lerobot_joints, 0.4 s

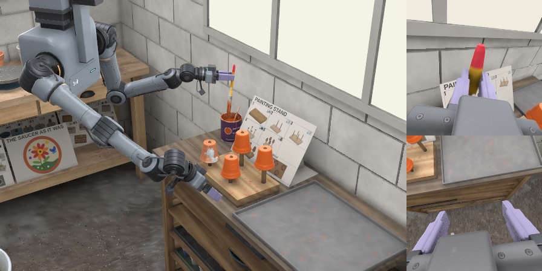R joints 57 1 48 46 -43 -88 -44, 734 -298 1177, 38 52 -76, 80 -59 0, 94. L joints -7 16 20 116 2 -31 17, 556 502 1261, 92 37 -10, 37 -93 -1, 20. Torso joints 725. Base. Camera 1303 -1848 2300, -31 82 -48, 94 35 -1
{"right_j1.pos": 57.1, "right_j2.pos": 0.6, "right_j3.pos": 48.5, "right_j4.pos": 45.6, "right_j5.pos": -43.0, "right_j6.pos": -87.9, "right_j7.pos": -43.5, "right_grip.pos": 100, "left_j1.pos": -7.1, "left_j2.pos": 16.2, "left_j3.pos": 19.6, "left_j4.pos": 116.3, "left_j5.pos": 1.8, "left_j6.pos": -31.2, "left_j7.pos": 16.6, "left_grip.pos": 21, "t1.pos": 724.7, "forward.pos": 0.0, "left.pos": 0.0, "turn_left.pos": 0.0}

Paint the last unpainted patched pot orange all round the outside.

{"right_j1.pos": 57.1, "right_j2.pos": 0.6, "right_j3.pos": 48.5, "right_j4.pos": 45.6, "right_j5.pos": -43.0, "right_j6.pos": -87.9, "right_j7.pos": -43.5, "right_grip.pos": 100, "left_j1.pos": -12.0, "left_j2.pos": 16.9, "left_j3.pos": 27.4, "left_j4.pos": 109.9, "left_j5.pos": 1.8, "left_j6.pos": -20.7, "left_j7.pos": 19.4, "left_grip.pos": 0, "t1.pos": 724.7, "forward.pos": 0.1, "left.pos": -0.1, "turn_left.pos": 0.0}
